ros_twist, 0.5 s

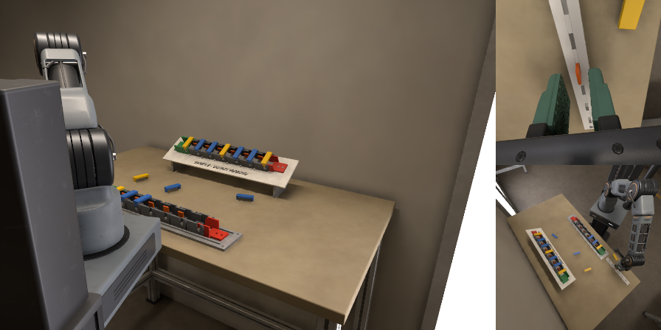R 495 325 75, 0 -1 -100, -93 36 0, 23. Base. Camera -518 -398 489, 94 13 -33, 15 -99 3

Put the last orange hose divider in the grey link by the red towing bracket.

twist: {linear: {x: 0.006, y: 0.018, z: -0.033}, angular: {x: 0.01, y: 0.00, z: 0.00}}
gripper: {position: 0.023}
cmd_vel: {linear: {x: 0.000, y: 0.000}, angular: {z: 0.000}}
